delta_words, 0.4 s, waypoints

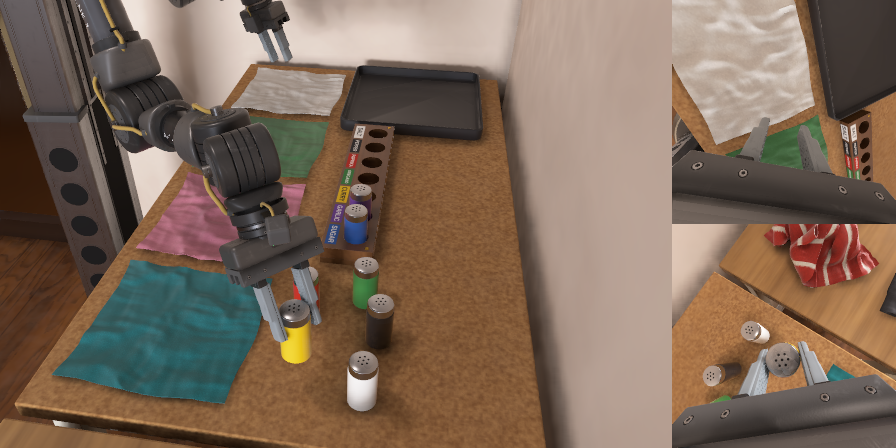R -48 540 509, 29 87 -41, -81 -1 -59, 39. L -132 543 1376, 34 94 -6, 72 -30 -63, 40. Base. Camera 677, 0 61 80, 100 0 0

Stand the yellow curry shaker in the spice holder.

R right 17 up 26 away 67 cw 1 close 5 L right 0 B500500500
